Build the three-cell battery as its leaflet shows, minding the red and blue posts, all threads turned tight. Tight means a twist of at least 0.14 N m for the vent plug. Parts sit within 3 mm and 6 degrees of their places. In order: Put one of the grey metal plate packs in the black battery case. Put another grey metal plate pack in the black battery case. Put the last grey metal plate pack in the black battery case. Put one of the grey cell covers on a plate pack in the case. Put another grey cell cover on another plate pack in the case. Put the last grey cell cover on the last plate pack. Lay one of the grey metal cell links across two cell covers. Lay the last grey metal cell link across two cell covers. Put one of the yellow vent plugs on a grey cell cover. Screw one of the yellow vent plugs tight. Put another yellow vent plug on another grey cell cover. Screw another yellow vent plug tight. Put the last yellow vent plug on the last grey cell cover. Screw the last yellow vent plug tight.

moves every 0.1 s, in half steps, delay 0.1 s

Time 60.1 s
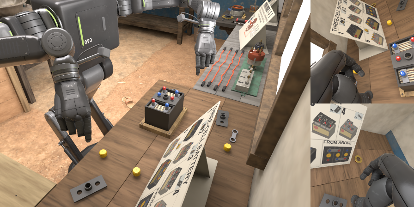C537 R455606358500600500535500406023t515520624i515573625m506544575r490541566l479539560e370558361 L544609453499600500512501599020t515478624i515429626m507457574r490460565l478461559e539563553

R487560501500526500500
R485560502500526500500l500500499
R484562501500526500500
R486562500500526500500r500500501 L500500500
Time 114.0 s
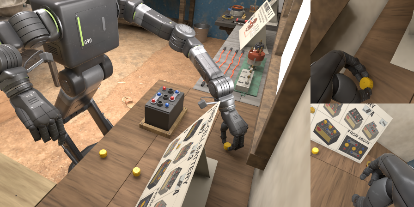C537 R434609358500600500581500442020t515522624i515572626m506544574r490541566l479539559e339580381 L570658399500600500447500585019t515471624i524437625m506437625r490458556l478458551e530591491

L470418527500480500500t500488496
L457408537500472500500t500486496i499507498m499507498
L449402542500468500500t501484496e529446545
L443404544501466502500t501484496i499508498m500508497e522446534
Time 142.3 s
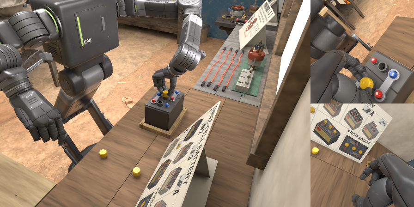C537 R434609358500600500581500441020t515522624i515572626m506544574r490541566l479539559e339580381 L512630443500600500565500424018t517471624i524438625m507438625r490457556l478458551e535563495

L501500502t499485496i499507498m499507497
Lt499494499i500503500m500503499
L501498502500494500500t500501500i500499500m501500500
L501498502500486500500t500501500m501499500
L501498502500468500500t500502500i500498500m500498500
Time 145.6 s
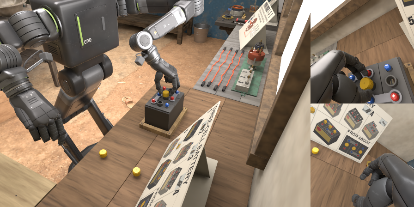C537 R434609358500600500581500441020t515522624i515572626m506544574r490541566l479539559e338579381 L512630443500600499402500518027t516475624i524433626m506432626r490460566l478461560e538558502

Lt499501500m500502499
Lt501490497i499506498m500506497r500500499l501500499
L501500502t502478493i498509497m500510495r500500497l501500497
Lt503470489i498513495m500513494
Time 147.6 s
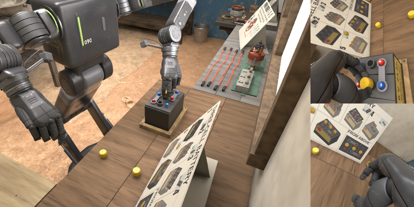C537 R434609358500600500581500441020t515522624i515572626m506544574r490541566l479539559e338580381 L512630444501600501502499600018t517471624i524438625m507438625r490458556l478459551e540546531

L501502502501536502500e481448467
L501502502501534502500
L503502501500532500500
L501502502500534500500
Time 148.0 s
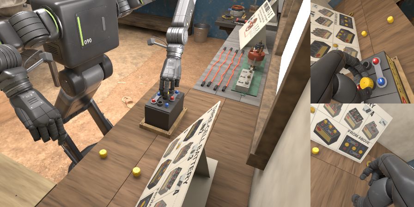C537 R434609358500600500581500441020t515522624i515572626m506544574r490541566l479539559e338580381 L512630443500600500527500596018t517471624i524438625m507438625r490458556l478459551e537535526

L501502502500546500500e531604537
L501502502501562502500e530626533
Re500496500 L502502503501572502500e521624510
L502502503501586502500t500472489m499512494r500499499
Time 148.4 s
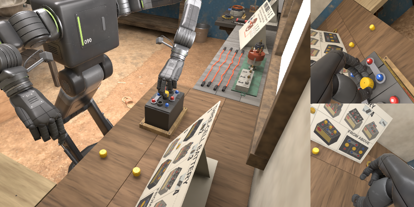C537 R434608358500600500581500441020t515522624i515572626m506544574r490541566l479539559e338580381 L512630443501600500553500585017t517471624i524438625m507439625r490458556l478459551e541552532

L502502503501600502500
L501502502501614502500
L501502502501618502500e491526401
L501502502501618502500
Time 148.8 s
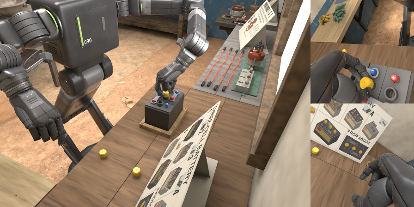C537 R434609358500600500581500441020t515522624i515572626m506544574r490541566l479539559e338579381 L512630443500600499597500524017t517471624i524438625m506438625r490457556l478459551e543566523

L501502502502618499500e478504395
L501502502502618499500e472490397
L501502502502618499500
L502500503502590499500t496473489m500511495e474488429
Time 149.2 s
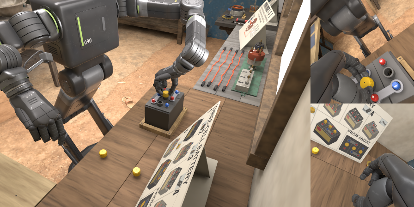C537 R434609358500600500581500441020t515522624i515572626m506544574r490541566l479539559e338579381 L512630443500600499589500455017t520470624i524437625m506439625r490457556l478459551e539567503

L503500505502546499500
Lt491474490i498516495m500509496
hold
Lt489474490
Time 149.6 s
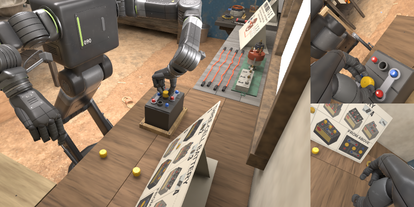C537 R434609358500600500581500441020t515522624i515572626m506544574r490541566l479539559e338579380 L511630443499600499565500424016t523469624i524437626m505440625r490457556l478459551e536566495

Lt495482494i498511496m500507497
Lt497495499i499503499m500502499
L503500505502502499500t500501500i500499500m500499500
Lt500501500i500499500m500498500
Lt500502500i500498500m500498500
Lt500502500i500497500m500498500
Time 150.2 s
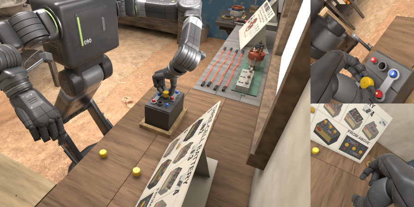C537 R434609358500600500581500441020t515522624i515572626m506544574r490541566l479539559e338579380 L512630443499600500565500424019t524471624i524435626m505439625r490457556l478459551e536566495

L501500502t498506500i500494500m501492500r500501502l500501501
Lt495506500m501490500r500502504l500501503
Lt494504500m501492500r500502507l501502506
Lt494501501m501497501
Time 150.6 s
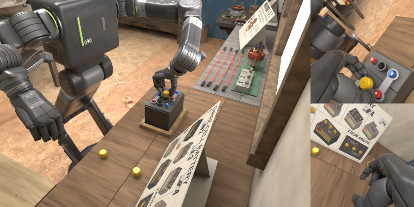C537 R434609358500600500581500441020t515522624i515572626m506544574r490541566l479539559e338579381 L512631443500600500564500424031t522476624i524430626m506431625r490458558l478459552e536566495

L499494503t496503501i500497500m500497501
L501478502t498503500m500498500r500500502l500500502
L500462496500496500500r500500502
L490460473500478500500t499501500r500500502l500500502
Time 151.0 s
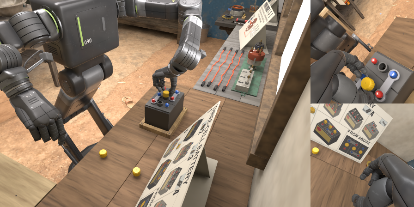C537 R434609358500600500581500441020t515522624i515572626m506544574r490541566l479539559e338579381 L512628443500600500565500424039t516480625i524426626m506426625r490459564l479461557e536565495

L481468448500458500500r500500502
L471482421500436500500l500500502e482498464
L466494406500422500500e480504461
L465498397499416498500e479504464
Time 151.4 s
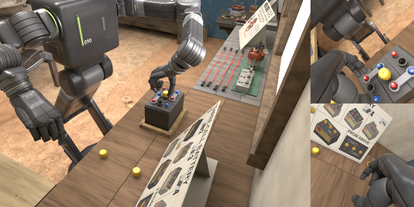C537 R434609358500600500581500441020t515522624i515572626m506544574r490541566l479539559e338579381 L507623431500600500586500449040t515481625i524426626m506426625r490459566l478461559e534564491

L463500393497414499500e480506465
L463498393497414499500e481504470
L462504396498414501500e480498468
L461510394498410501500
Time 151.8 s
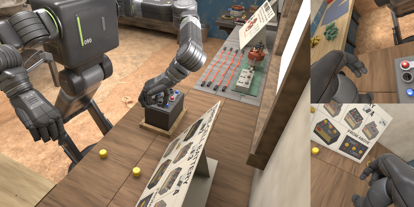C537 R434609358500600500581500441020t515522624i515572626m506544574r490541566l479539559e338579381 L500623410500600501600500506040t515481625i524426626m506426625r490459566l478461560e529565483

L463524398497410499500
L466540403497408499500
L470554412496408498500
L472566423496412498500e469508463
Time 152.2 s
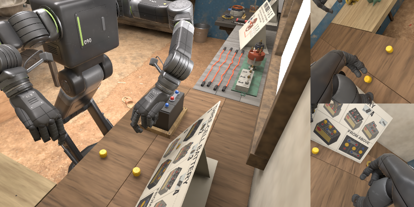C537 R434609358500600500581500441020t515522624i515572626m506544574r490541566l479539559e338579381 L493628391500600501582499557040t515481625i524426626m506426625r490459566l478461560e525565477

L475572431497418499500e462520460
L478572443497430499500e458530456
L481568452497442499500e455530460
L489556471496464498500e468536473
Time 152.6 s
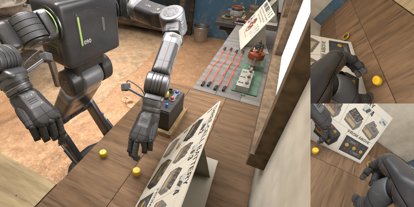C537 R434609358500600500581500441020t515522624i515572626m506544574r490541566l479539559e339579380 L488642376500600501538499592040t515481625i524426626m506426625r490459566l478461560e517568469

L496546486497482499500e481538489
L502526499499494498500e491530494
L501510502
hold
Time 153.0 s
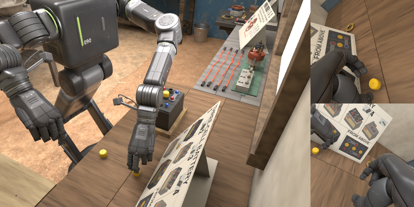C537 R434609358500600500581500441020t515522624i515572626m506544574r490541566l479539559e339579380 L487651372500600500522500598040t515481625i524426626m506426625r490459566l478461560e513575466

hold
hold
L498510501e494518499
L496522498e491536501
L493534497e486548497
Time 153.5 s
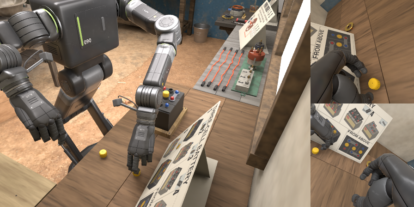C537 R434609358500600500581500441020t515522624i515572626m506544574r490541566l479539559e339579380 L487652372500600500522500598040t515481625i524426626m506426625r490459566l478461560e513576466

L495536496e485548502
L497532499e487542501
L498524501e488532500
L499514503497500499500e493518497
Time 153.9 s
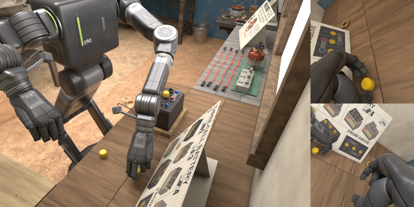C537 R434609358500600500581500441020t515522624i515572626m506544574r490541566l479539559e339579380 L486660371500600500522499598040t515481625i524426626m506426625r490459566l478461560e511585466

Le496508498
hold
Lt500496500i500504500m500502500
L501498502t500494500i500506500m500505500
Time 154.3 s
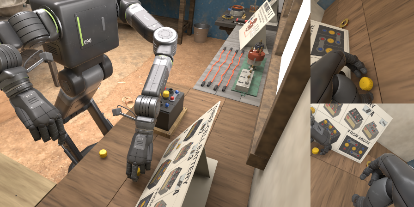C537 R434609358500600500581500441020t515522624i515572626m506544574r490541566l479539559e339579380 L485661371500600499522500598040t515481625i524426626m506426625r490459566l478461560e510588467

Lt500494500i500506500
Lt500495500i500506500m500505500
Lt500495500i500506500m500505500
Lt500495500i500506500m500505500
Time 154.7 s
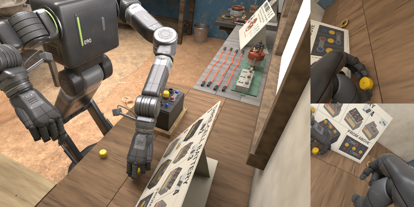C537 R434609358500600500581500441020t515522624i515572626m506544574r490541566l479539559e339579380 L486661371500600499522501598026t515474625i524434626m506432625r490459566l478461560e510588467

Lt500495500i500506500m500505500
Lt500500499i500501499m500505500
Lt500495499i499504499m500501500
Lt501488497i499506498m500502498r500500498l501500498
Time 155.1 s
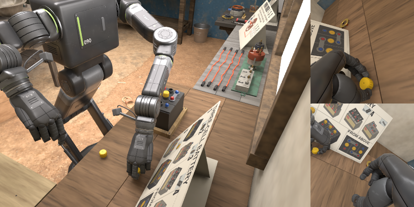C537 R434609358500600500581500441020t515522624i515572626m506544574r490541566l479539559e338579380 L485661371500600499522501598021t515473625i524437626m506436626r490459566l478461560e510588467

Lt502481495i499509498m500505497r500500497
Lt502485496i499508498m500505498l501500497
Lt502487496r500500497l501500497
Lr500500497
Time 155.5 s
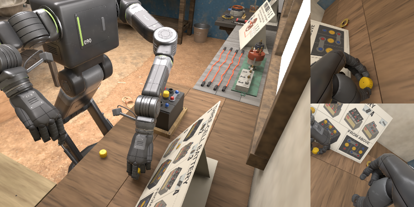C537 R434609358500600500581500441020t515522624i515572626m506544574r490541566l479539559e339579380 L486661371500600499522501598019t515470624i525437626m506436625r490460563l479461557e510588467

Lr500500497l500500498
Lr500500497l500500498
hold
Lr500499497l500499498
L499492503
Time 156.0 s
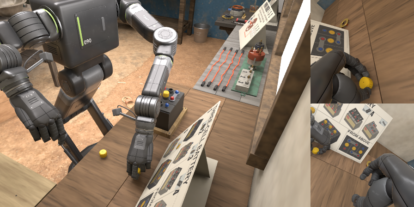C537 R434609358500600500581500441020t515522624i515572626m506544574r490541566l479539559e338579380 L485661371500600499522501598019t515470624i525437626m506436625r490460559l479461554e510588467

L499480503e503504505
L502464506500496500500r499499499l500499498e511504510
L506450513500488500500e521502518
L509436525500474500500e531498526
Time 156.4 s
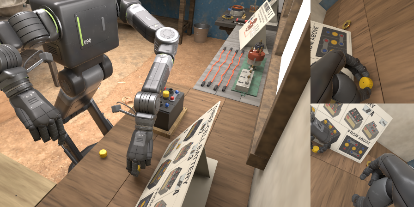C537 R434609358500600500581500441020t515522624i515572626m506544574r490541566l479539559e338579380 L485658371500600499521500598019t515470624i525437626m506436625r490459557l479459552e512588468

L513424539500456500500i498509497m500506498r500499499l500499499e537502536
L516414551500444500500t503485496i498510497m500507497l500499500e538494537
L519408556500436500500t503483495i498511496m499508497r500499499e534474528
L521410563500432500500t503482495
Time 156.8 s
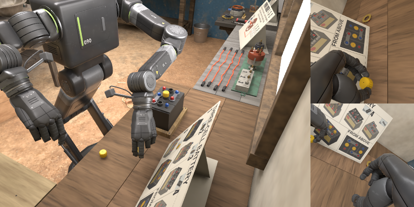C537 R434609358500600500581500441020t515522624i515572626m506544574r490541566l479539559e339579380 L488641380500600499489501599018t515470624i525438626m507436625r490457556l478458551e519588475

L522418571503430501500
L527430583503428501500m500507497
L530444592503426501500e520462516
L533464600503428501500e519468519
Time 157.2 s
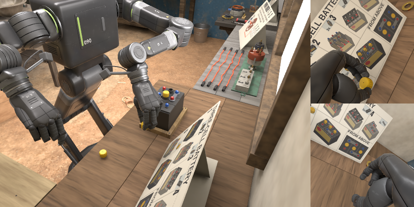C537 R434609358500600500581500441020t515522624i515572626m506544574r490541566l479539559e338579380 L493626394500600499443501582018t515470624i525438626m506437625r490457556l478458551e525581480

L535482606504430500500e520478523
L534494609504432500500e521472525
L536500608504432500500e521454525
L535502603503436501500e518442524
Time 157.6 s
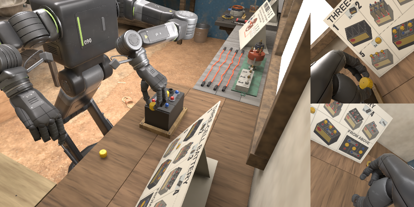C537 R434609358500600500581500441020t515522624i515572626m506544574r490541566l479539559e338579380 L500622415500600499411501546018t515470624i525438626m506437625r490457556l478458551e530576485

L529504590503444501500e513446520
L524514570504458500500e510456515
L514528544504476500500e503470505
L506528520503490501500e499482498
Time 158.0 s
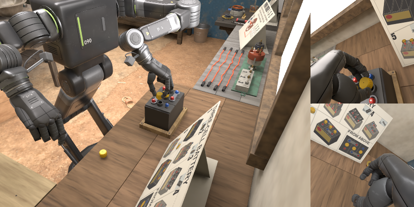C537 R434609358500600500581500441020t515522624i515572626m506544574r490541566l479539559e338579381 L505624431501600499401501513018t515470624i525438626m506437625r490457556l478458551e534566491

L502516506503496501500e495490492
hold
hold
hold
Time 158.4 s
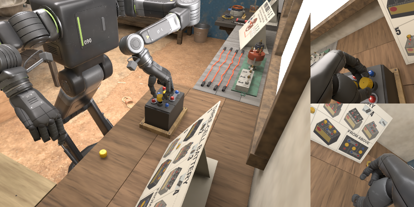C537 R434609358500600500581500441020t515522624i515572626m506544574r490541566l479539559e338579381 L506627432501600500400501510018t515470624i525438626m506437625r490457556l478458551e533563490

hold
L504502502
L504506502
L504510502
L501510502500504500500
L501506502500528500500
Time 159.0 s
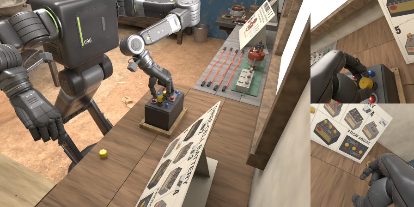C537 R434609358500600500581500441020t515522624i515572626m506544574r490541566l479539559e338579381 L506628432501600501400500510018t515470624i525438626m506437625r490457556l478458551e533564490

L501502502500556500500
L502502503500584500500e530478569
L502502503499604503500
L502502503501614502500e531478604
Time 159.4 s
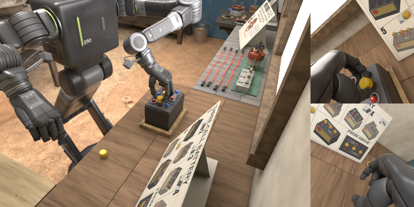C537 R434609358500600500581500441020t515522624i515572626m506544574r490541566l479539559e338579381 L506629432501600501409501543018t515471625i525438625m506437624r490457556l478458551e537562498

L502502503500616500500
L502502503500614500500e513474587
Re500508500 L500504504499610503500e505460563
L502502503498594501500e495448534
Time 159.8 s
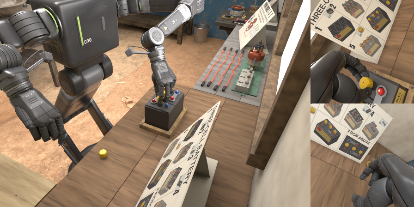C537 R434609358500600500581500441020t515522624i515572626m506544574r490541566l479539559e338579381 L506629432501600501466499594018t516470625i525438625m506437624r490457556l478458551e541558517

L501502502498574501500
L501502502498560501500
L503502501498556501500
L504502502498558501500e508536509
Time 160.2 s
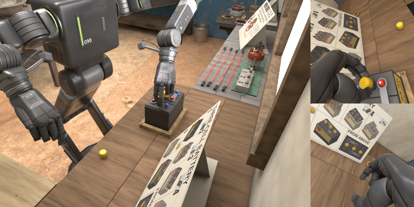C537 R434609358500600500581500441020t515522624i515572626m506544574r490541566l479539559e339580381 L506629432501600500520500598018t516470625i525438625m506437624r490457556l478458551e540548521

L504502502500560500500t500482494m500506498
L504502502501564502500
L501502502501570502500
L501502502501584502500
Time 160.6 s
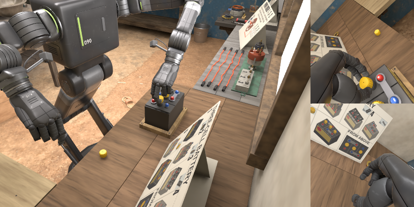C537 R434609358500600500581500441020t515522624i515572626m506544574r490541566l479539559e339580381 L506629432501600500558499582018t516470624i525438625m506437625r490457556l478458551e542557521

L501502502500600500500e492552436
L501502502498612501500
L501502502499616503500e476524404
L501502502501618502500
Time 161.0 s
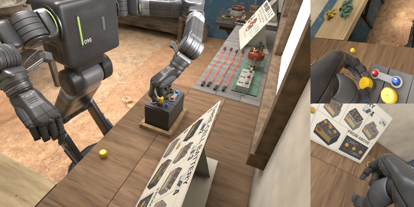C537 R434608358500600500581500441020t515522624i515572626m506544574r490541566l479539559e338579381 L506629432501600499595499530018t515470624i525438625m506437625r490457556l478458551e541568511

L500502500502620499500e459502391
L499502503502620499500
L499502503502614499500e455494415
L499502503500578500500
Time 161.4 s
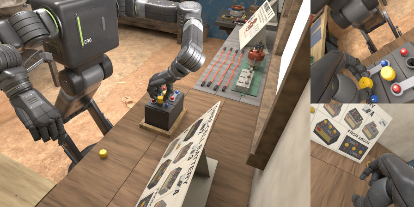C537 R434609358500600500581500441020t515522624i515572626m506544574r490541566l479539559e339580381 L506629432500600499587500452018t515470624i525438625m506437625r490457556l478458551e534569492

L501502502500534500500
hold
hold
hold
